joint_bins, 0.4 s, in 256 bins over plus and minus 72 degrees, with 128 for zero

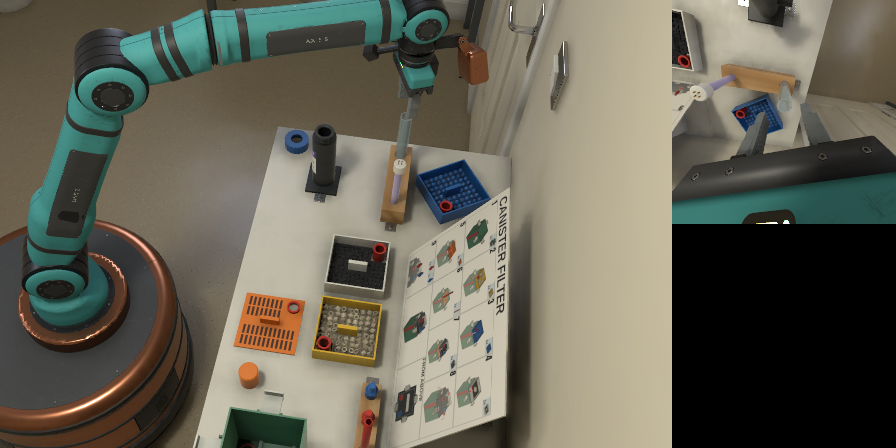R joints 2 19 70 0 90 -2, 850 -27 207, 0 0 -100, 0 100 0, 46. Camera 424 -1009 1294, 16 55 -82, 97 -24 3

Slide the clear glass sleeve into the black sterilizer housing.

128 128 134 128 122 128 106
